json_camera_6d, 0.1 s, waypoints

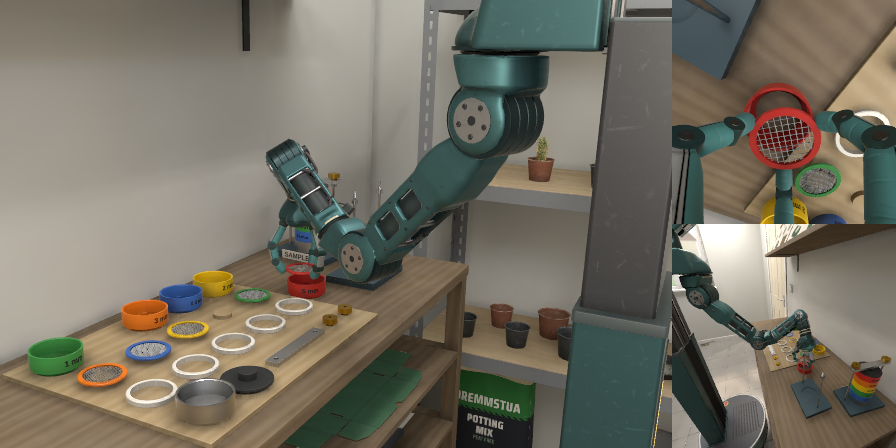R -69 88 1456, -2 97 24, -43 21 -88, 67, tips 0 -40 152, 37 21 152, -36 21 152. Base. Camera 509, 2 -97 -25
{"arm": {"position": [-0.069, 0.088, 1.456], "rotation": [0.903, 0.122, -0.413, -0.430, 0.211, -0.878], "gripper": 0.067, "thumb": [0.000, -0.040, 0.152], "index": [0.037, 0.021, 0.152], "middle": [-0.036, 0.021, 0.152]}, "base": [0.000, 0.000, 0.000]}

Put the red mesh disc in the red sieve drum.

{"arm": {"position": [-0.061, 0.086, 1.464], "rotation": [0.893, 0.127, -0.433, -0.451, 0.217, -0.866], "gripper": 0.052, "thumb": [0.000, -0.030, 0.150], "index": [0.023, 0.013, 0.148], "middle": [-0.022, 0.013, 0.148]}, "base": [0.000, 0.000, 0.001]}
